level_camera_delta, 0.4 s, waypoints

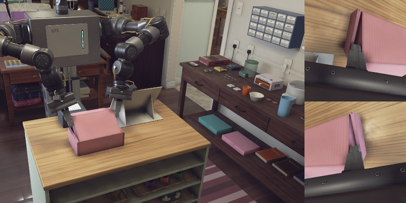R -296 659 1129, 36 93 -12, -84 26 -48, 0. L -115 659 1233, -9 93 -36, -84 -27 -48, 0. Base. Camera 771, 3 43 90, 100 -7 0

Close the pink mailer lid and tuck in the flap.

R496515504500499499502 L499516504499501500500 B500500500
